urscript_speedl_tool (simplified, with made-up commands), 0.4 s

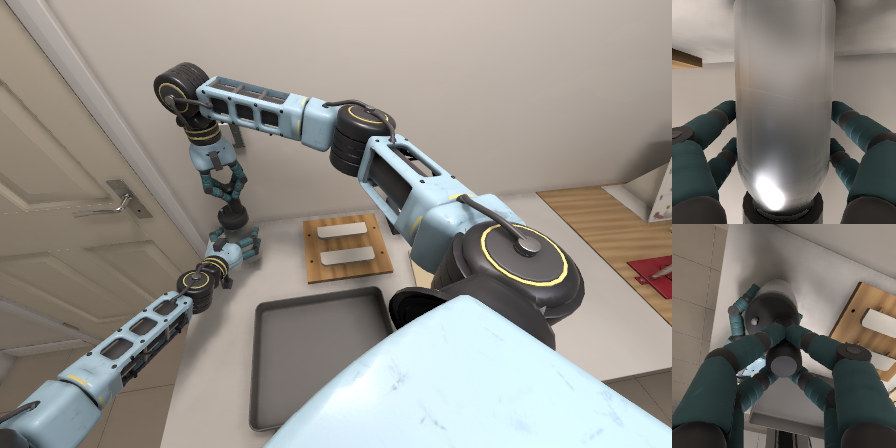R -251 384 436, 0 100 0, 87 0 49, 0, tips 20 -6 131, 19 9 131, -19 8 131, -19 -9 131. L -267 543 427, 8 35 93, -100 0 8, 71, tips 19 43 131, 19 -44 131, -19 -43 131, -19 43 131. Base. Head -47 49. Camera 640, 0 76 65, 100 0 0

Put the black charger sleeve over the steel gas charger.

right: speedl(in_tool([0.000, 0.000, 0.001, 0.01, 0.00, 2.01]), a=5)
right: rq_move(255)
right: set_thumb([0.000, 0.000, 0.000])
right: set_index([0.000, 0.000, 0.000])
right: set_middle([0.000, 0.000, 0.000])
right: set_ring([0.000, 0.000, 0.000])
left: speedl(in_tool([0.000, 0.000, 0.000, 0.00, 0.00, 0.00]), a=5)
left: rq_move(127)
left: set_thumb([0.000, 0.000, 0.000])
left: set_index([0.000, 0.000, 0.000])
left: set_middle([0.000, 0.000, 0.000])
left: set_ring([0.000, 0.000, 0.000])
set_base([0.000, 0.000, 0.000])
set_head([0.00, 0.00])
